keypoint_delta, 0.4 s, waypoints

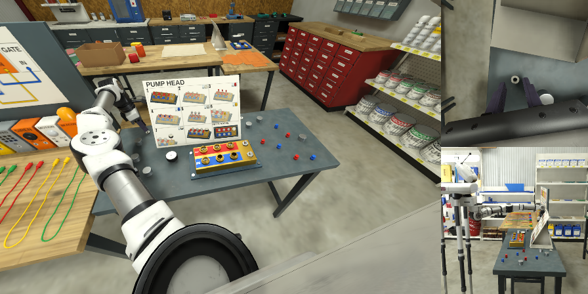R -394 493 586, 17 98 11, 54 1 -84, 34. Base. Head -18 48. Camera 540, 0 74 67, 100 0 0

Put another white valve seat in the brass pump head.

R502531500500500500500501501
